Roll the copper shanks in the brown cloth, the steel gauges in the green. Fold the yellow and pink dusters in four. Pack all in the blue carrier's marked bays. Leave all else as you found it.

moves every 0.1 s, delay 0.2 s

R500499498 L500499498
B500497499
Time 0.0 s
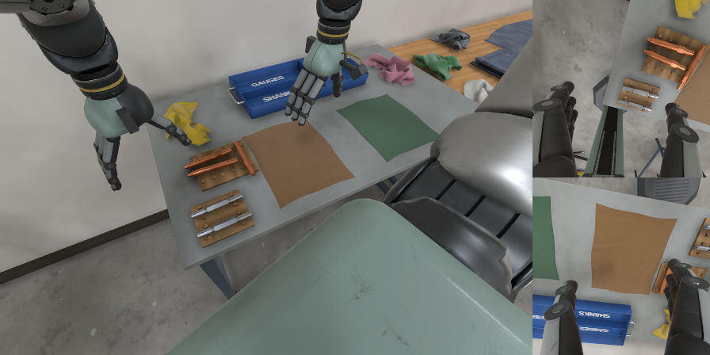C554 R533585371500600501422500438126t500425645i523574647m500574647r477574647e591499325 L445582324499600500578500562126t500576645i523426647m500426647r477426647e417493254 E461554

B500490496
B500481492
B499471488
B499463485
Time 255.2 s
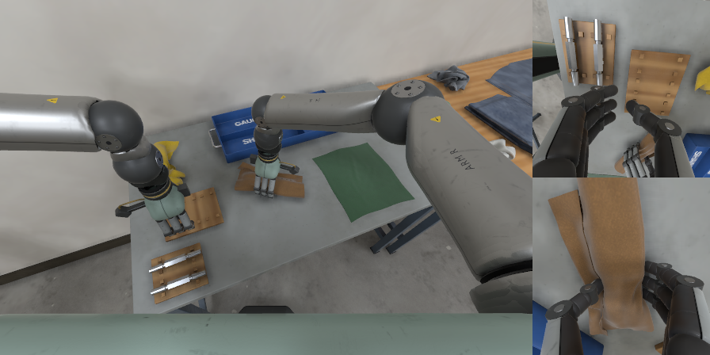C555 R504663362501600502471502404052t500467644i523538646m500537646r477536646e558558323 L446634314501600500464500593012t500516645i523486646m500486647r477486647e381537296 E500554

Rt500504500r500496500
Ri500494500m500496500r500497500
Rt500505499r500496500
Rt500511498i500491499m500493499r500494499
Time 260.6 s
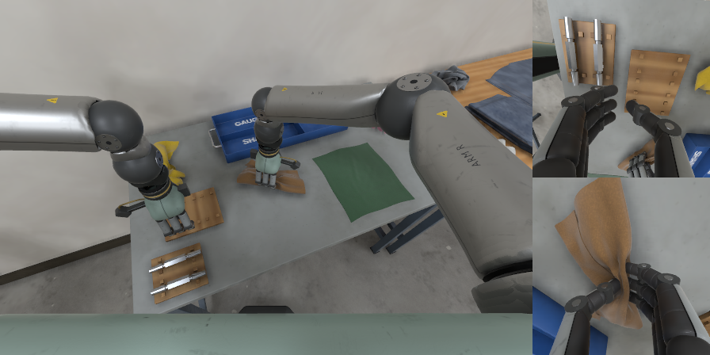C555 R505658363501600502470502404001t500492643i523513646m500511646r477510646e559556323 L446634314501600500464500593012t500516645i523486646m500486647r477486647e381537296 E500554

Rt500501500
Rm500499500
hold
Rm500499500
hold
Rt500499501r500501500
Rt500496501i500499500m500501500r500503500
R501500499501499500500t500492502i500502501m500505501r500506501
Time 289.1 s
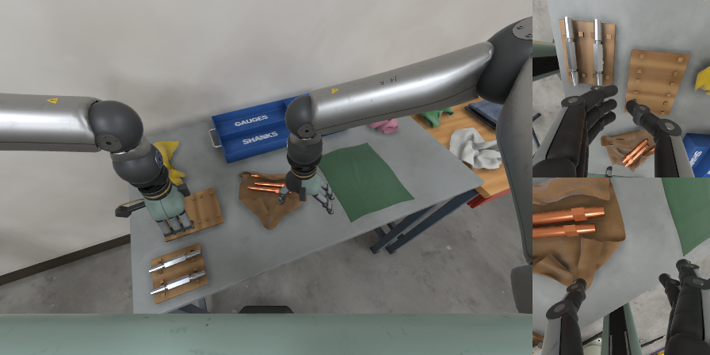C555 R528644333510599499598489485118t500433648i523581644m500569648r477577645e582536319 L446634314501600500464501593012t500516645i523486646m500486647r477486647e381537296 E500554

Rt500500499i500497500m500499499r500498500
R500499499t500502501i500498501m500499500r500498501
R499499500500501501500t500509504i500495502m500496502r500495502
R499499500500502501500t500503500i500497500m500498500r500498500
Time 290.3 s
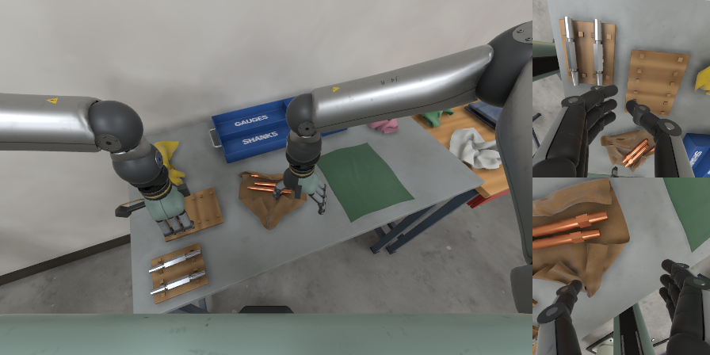C555 R526645335507600500597494475114t500433645i523564647m500564647r477565647e583538319 L446634314501600500464501593012t500516645i523486646m500486647r477486647e381537296 E500554

R494500504502508503500t500504500i500495500m500496500r500496500
R494500504502508504500i500495500m500495500r500496500
R494500504502508504500t500505500i500495500m500495500r500496500
R494500504502508504500t500507500i500496500m500495500r500496500
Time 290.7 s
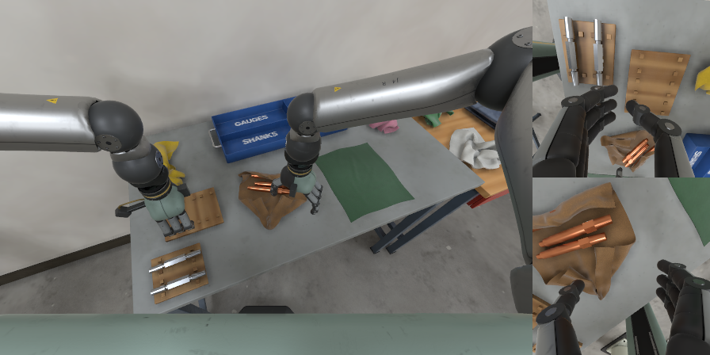C555 R523645337502600502593499464105t500436645i523558647m500559647r477560647e584539319 L446634314501600500464500593012t500516645i523486646m500486647r477486647e381537296 E500554

R493500504503508503500t500505500i500495500m500495500r500496500
R493500504503508503500t500506500i500495500m500495500r500496500
R493500504502509504500t500503500i500495500m500495500r500496500
R494501504502509504500t500506500i500496500m500495500r500496500
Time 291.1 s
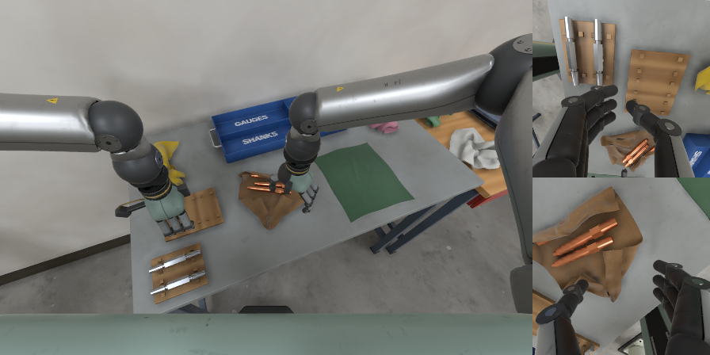C555 R520645339497600505588505453093t500442645i523553647m500553647r477556647e585541319 L446634314501600500464500593012t500516645i523486646m500486647r477486647e381537296 E500554

R494501504502508504500t500504500i500495500m500495500r500495500
R493501504502508504500t500507500i500495500m500495500r500495500
R493500504502508504500t500504500i500495500m500495500r500495500
R494501504502508503500t500506500i500496500m500495500r500495500
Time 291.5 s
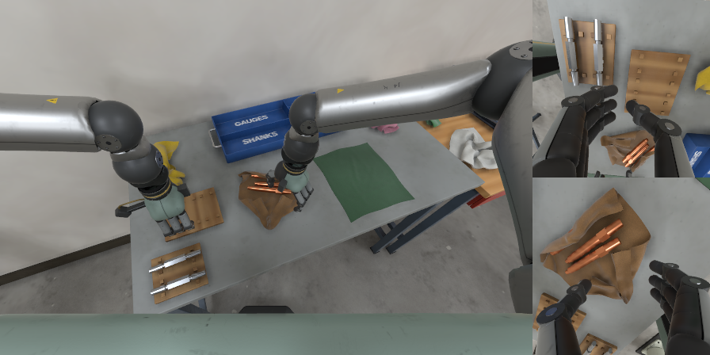C555 R517646342493599509581511442083t500447645i523547647m500548647r477551647e586543319 L446634314501600500464501593012t500516645i523486646m500486647r477486647e381537296 E500554

R494501503502508503500t500508500i500495500m500495500r500495500
R494501503502507503500t500509500i500495500m500495500r500495500
R495501503502506503500t500509500i500495500m500495500r500495500
R495501503502506503500t500503500i500495500m500495500r500495500
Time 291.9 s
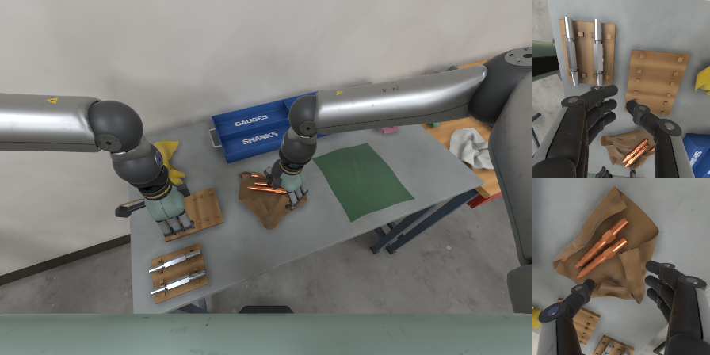C555 R513646344489599513572517433071t500453645i523542647m500542647r477545647e586545319 L446634314501600500464500593012t500516645i523486646m500486647r477486647e381537296 E500554

R496501503502506502500t500504500i500495500m500495500r500495500
R496501502502505502500t500505500i500495500m500495500r500495500
R497501501501504502500i500495500m500495500r500495500
R498501500501503502500t500505499i500495500m500495500r500495500
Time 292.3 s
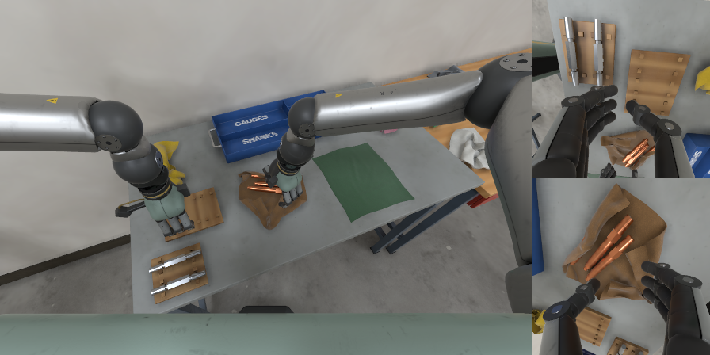C555 R511647346487598516565521427059t500460645i523536647m500536647r477539647e586547319 L446634314501600500464500593012t500516645i523486646m500486647r477486647e381537296 E500554

R498501500501503501500t500505500i500495500m500495500r500495500
R499501500t500505500i500496500m500496500r500495500
R500502500t500505500i500495500m500495500r500495500
R500504499500500501500t500505500r500495500
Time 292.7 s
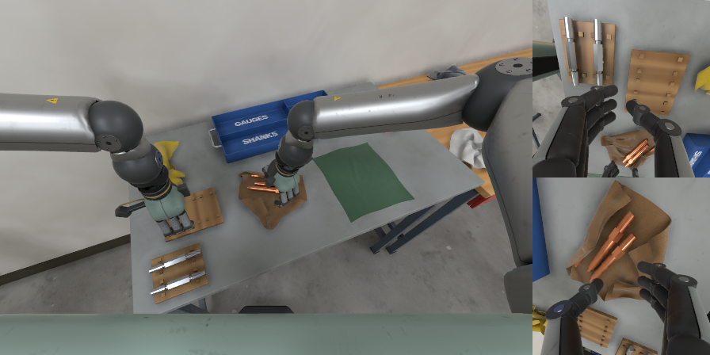C555 R509648347485597519561524424048t500465645i523531647m500531647r477534647e586549320 L446634314501600500464500593012t500516645i523486646m500486647r477486647e381537296 E500554

R501505499t500506500i500496500m500495500r500495500
R501507499t500506500i500497500r500495500
R501509499t500505499r500498500e497503501
R500511499t500514495i500492498m500492498r500492498
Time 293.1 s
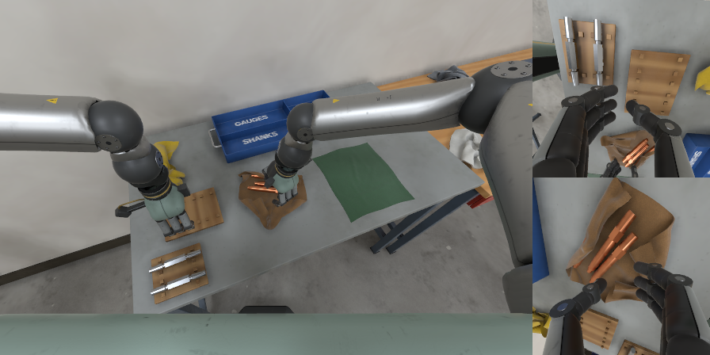C555 R509650347485597519560524424037t500471645i523526647m500526647r477528647e586550320 L446634314501600500464501593012t500516645i523486646m500486647r477486647e381537296 E500554

R500511499t500503500i500497500m500497500r500497500
R501511498t500503501i500496500m500497500r500495500
R501511499t500500501i500500501r500499500
R501510499t500512496i500494498m500493498r500493498
